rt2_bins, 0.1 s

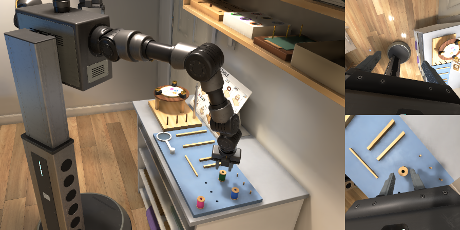R 195 -714 93, 32 13 -94, 37 -93 0, 41. L 420 221 499, 0 0 -100, 42 -91 0, 110. Base. Camera -809 -1058 930, 74 45 -50, 54 -84 5

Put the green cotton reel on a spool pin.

0 129 128 125 128 128 128 159 128 128 128 128 128 128 0 128 128 128
